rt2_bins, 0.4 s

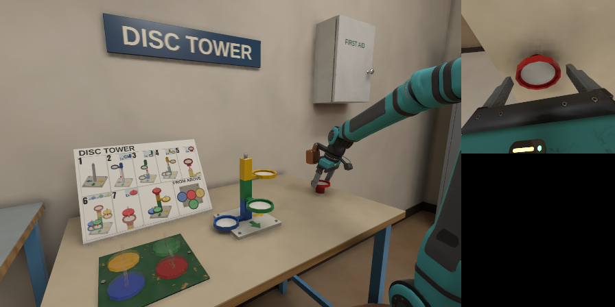R 549 -67 50, 32 12 -94, -35 94 0, 106. Camera -235 631 369, 93 -31 -18, -32 -95 -2

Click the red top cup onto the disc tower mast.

0 129 128 126 128 128 128 9
